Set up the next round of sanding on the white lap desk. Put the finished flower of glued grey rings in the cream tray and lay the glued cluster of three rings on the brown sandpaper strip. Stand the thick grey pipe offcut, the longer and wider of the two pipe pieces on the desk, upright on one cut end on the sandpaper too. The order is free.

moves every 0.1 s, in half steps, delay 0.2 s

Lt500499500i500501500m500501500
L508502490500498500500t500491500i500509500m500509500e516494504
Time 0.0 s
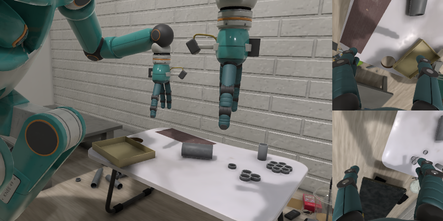C513 R529527368500600500527500596126t500425646i512574647m488574647e491477305 L498546461501600500472500404126t500575645i512426647m488426647e435499500

L523506477500496500500t500488500i500512500m500512500e542484509
L540510460500494500500t500489500i500511500m500511500e575470512
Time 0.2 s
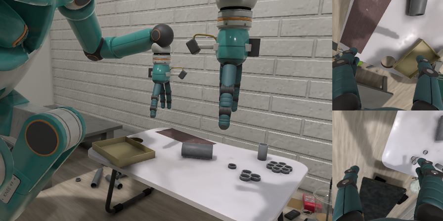C513 R529527368500600500527500596126t500425646i512574647m488574647e491477305 L498546461501600500473500404126t500574646i512427647m488427647e435499500

L555514445500492500500t500491500i500511500m500511500e597480501
L564516436500490500500t500493500i500511500m500511500e604506480
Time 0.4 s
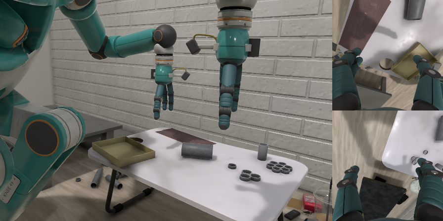C513 R529527368500600500527500596126t500425646i512574647m488574647e491477305 L503548456501600500475500403110t500564646i512437647m488437647e444496502

L569516429500488500500t500494500i500511500m500511500
L571516428500488500500t500494500i500511500m500511500
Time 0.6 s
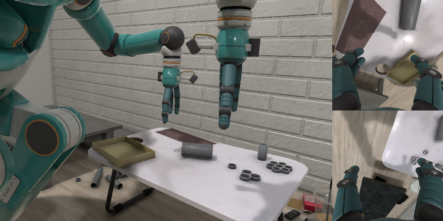C513 R529527368500600500527500596126t500425646i512574647m488574647e491477305 L510549449500600500478500402099t500559646i512443647m488443647e455496500

L571516428500488500500t500494500i500511500m500511500
L571516428500488500500t500493500i500511500m500511500
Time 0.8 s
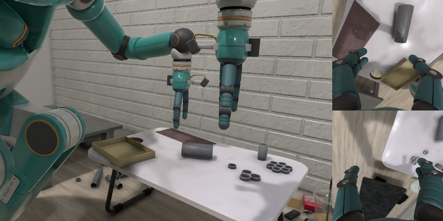C513 R529527368500600500527500596126t500425646i512574647m488574647e491477305 L517551441500600501483501401089t500556646i512450647m488450647e466499495

L572516426499490497500t500492500i500511500m500511500
L572516426499490497500t500491500i500505500m500505500
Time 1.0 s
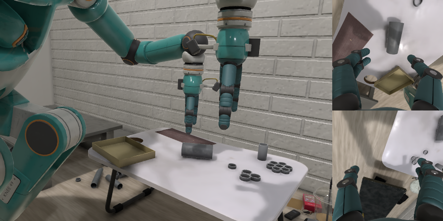C513 R529527368500600500527500596126t500425646i512574647m488574647e491477305 L525553434500600501488501401079t500552646i512456647m488456647e475503488

L570516425498488499500t500491500i500505500m500505500
L569518427500488500500t500491500i500504500m500504500
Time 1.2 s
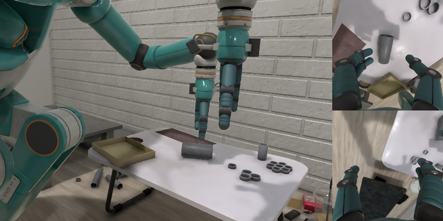C513 R529527368500600500527500596126t500425646i512574647m488574647e491477305 L533555426500600501491501400069t500547646i512461647m488461647e483507480

L570522430501488498500t500491500
L567530433501488498500t500498499i500505499m500505499
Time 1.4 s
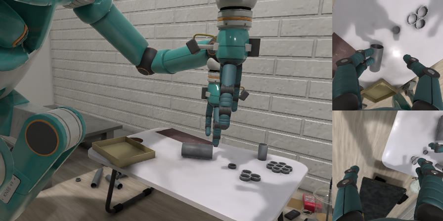C513 R529527368500600500527500596126t500425646i512574647m488574647e491477305 L538556420500600501495500400064t500543646i512462647m488462647e486509476

L561538437499490497500t500491498i500510498m500510498
L549542449499492497500t500498500i500499500m500499500
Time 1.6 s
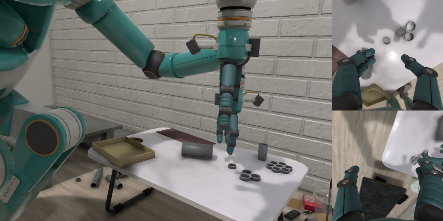C513 R529527368500600500527500596126t500425646i512574647m488574647e491477305 L546559412500600501499501400056t500538646i512465647m488465647e492511466

L534542466500494500500i500497500m500497500
L518534482500496500500i500495501m500495501
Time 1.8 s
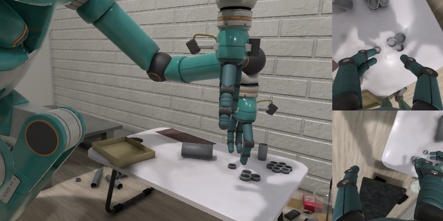C513 R529527368500600500527500596126t500425646i512574647m488574647e491477305 L552563406500600501503501400049t500535645i512470646m488470646e497512458

L508522490t500501500
L502510496
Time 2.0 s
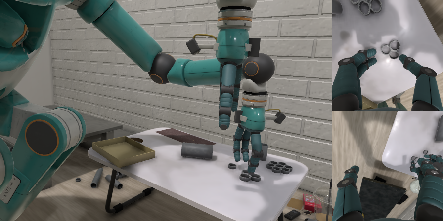C513 R529527368500600500527500596126t500425646i512574647m488574647e491477305 L556568402499600501505501400053t500536646i512466646m488466646e499513451

hold
hold
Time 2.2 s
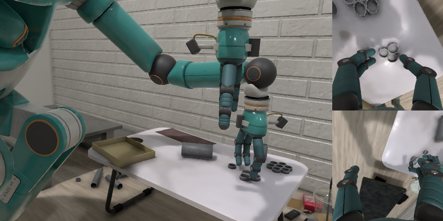C513 R529527368500600500527500596126t500425646i512574647m488574647e491477305 L556569402500600501505501400054t500536646i512465647m488465647e499514450

hold
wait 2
L500504500
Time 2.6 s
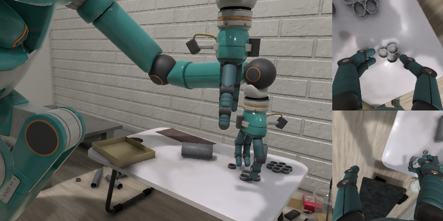C513 R529527368500600500527500596126t500425646i512574647m488574647e491477305 L556569402500600501505501400054t500536646i512465647m488465647e499514450

L503510499500498500500
L502512496
L502510496
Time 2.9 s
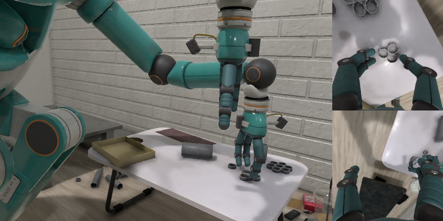C513 R529527368500600500527500596126t500425646i512574647m488574647e491477305 L556570402500600501506501400054t500536646i512465647m488465647e499514450

L501510498
L500512500
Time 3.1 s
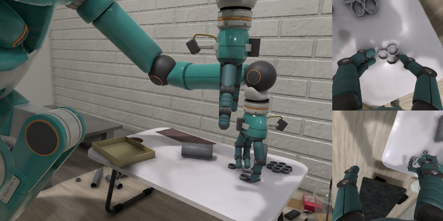C513 R529527368500600500527500596126t500425646i512574647m488574647e491477305 L556571401500600501506501400054t500536646i512465647m488465647e499514449

L500512500
L500500500
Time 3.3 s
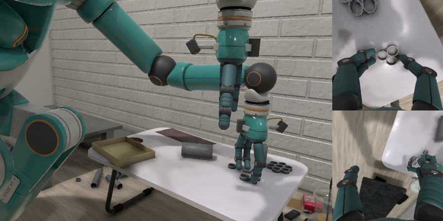C513 R529527368500600500527500596126t500425646i512574647m488574647e491477305 L556572401500600501506501400054t500536646i512465647m488465647e499515449

hold
hold
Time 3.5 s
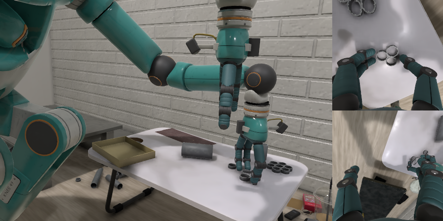C513 R529527368500600500527500596126t500425646i512574647m488574647e491477305 L556572401500600501506501400054t500536645i512465647m488465647e499515449

hold
hold
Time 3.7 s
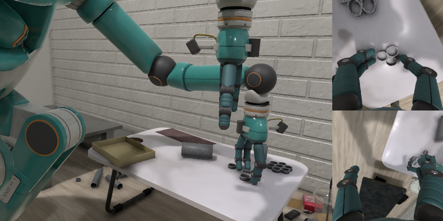C513 R529527368500600500527500596126t500425646i512574647m488574647e491477305 L556572401500600501506501400054t500536645i512465647m488465647e499515449

hold
L499500502t500496500i500504500m500504500
Lt500488500i500512500m500512500
Lt500488500i500512500m500512500
Lt500498500i500501500m500501500
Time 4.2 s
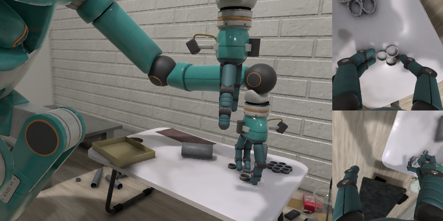C513 R529527368500600500527500596126t500425646i512574647m488574647e491477305 L556572401500600501506501400051t500534645i512467647m488467647e499515449

Lt500496499i500503499m500503499
Lt500491497i500506498m500506498
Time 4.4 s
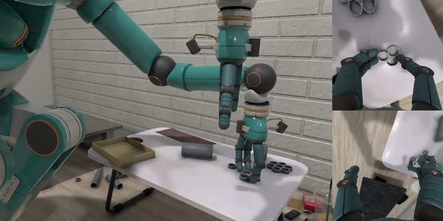C513 R529527368500600500527500596126t500425646i512574647m488574647e491477305 L556572401500600501506501400039t500528646i512473647m488473647e499515449

L500500500t500488496i500510497m500510497
L500490500t500489497
L500480500t500489497i500510498m500510498
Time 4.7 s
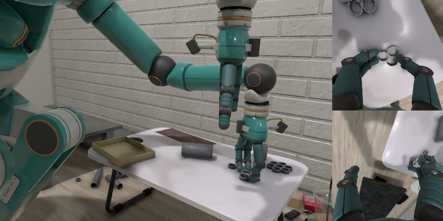C513 R529527368500600500527500596126t500425646i512574647m488574647e491477305 L556572402500600501506501400038t500528645i512473647m488473647e499515449

L501464498i500509498m500509498
L500458500
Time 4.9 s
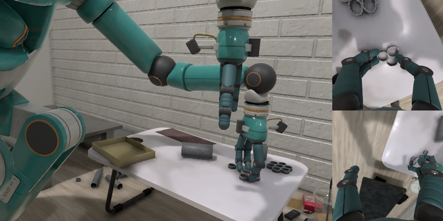C513 R529527368500600500527500596126t500425646i512574647m488574647e491477305 L556571402500600501506501400036t500527645i512474646m488474646e499514449

L502470501
hold
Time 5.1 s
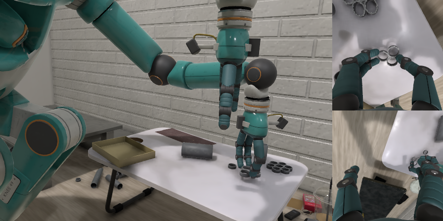C513 R529527368500600500527500596126t500425646i512574647m488574647e491477305 L556567401500600501506501400036t500527645i512474646m488474646e500513450

hold
hold
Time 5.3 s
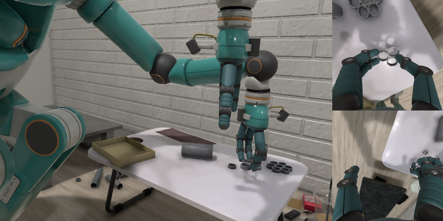C513 R529527368500600500527500596126t500425646i512574647m488574647e491477305 L556564402500600501506501400036t500527645i512474646m488474646e500513450

L495490513
L487480531
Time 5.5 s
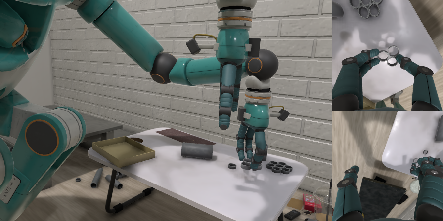C513 R529527368500600500527500596126t500425646i512574647m488574647e491477305 L556564402500600501506501400036t500527645i512474646m488474646e500513450

L478474552
L474476567
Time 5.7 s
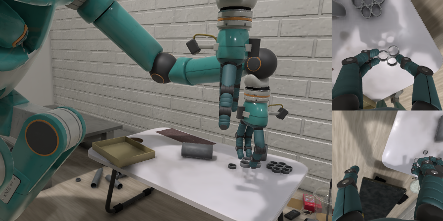C513 R529527368500600500527500596126t500425646i512574647m488574647e491477305 L555562405500600501506501400036t500527645i512474646m488474646e499513453

L468480582
L464484591e457482582
